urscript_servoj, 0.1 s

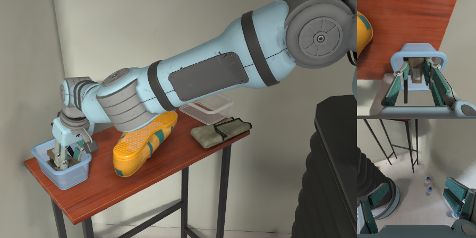R joints 26 31 36 81 -82 72, 420 -306 29, 26 73 -63, 93 -37 -4, 120. L joints -1 62 53 -121 54 -161, 284 684 61, 20 28 -94, -76 65 3, 32. Torso joints 367. Camera -495 345 660, 86 7 -51, 9 -100 0
servoj([0.4530, 0.5496, 0.6318, 1.4200, -1.4320, 1.2634]) # right
rq_move(0) # right
servoj([-0.0194, 1.0879, 0.9229, -2.1042, 0.9439, -2.8161]) # left
rq_move(187) # left
set_torso([0.367])

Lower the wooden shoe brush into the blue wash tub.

servoj([0.4541, 0.5495, 0.6296, 1.4202, -1.4325, 1.2618]) # right
servoj([0.0006, 1.0640, 0.8954, -2.1275, 0.9305, -2.8403]) # left
rq_move(255) # left
